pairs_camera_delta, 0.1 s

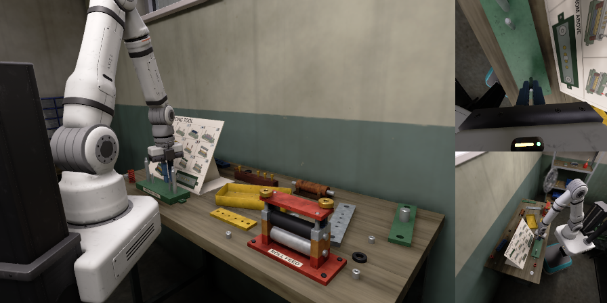R -209 95 999, 5 97 25, 85 -17 49, 8. Base. Camera 402, -5 -97 -25

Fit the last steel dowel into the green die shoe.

position x=+1 y=+10 z=+3 rotation rx=-0.1 ry=+0.0 rz=+0.0 grip=-8 | base forward=+0 left=+0 turn_left=+0.0
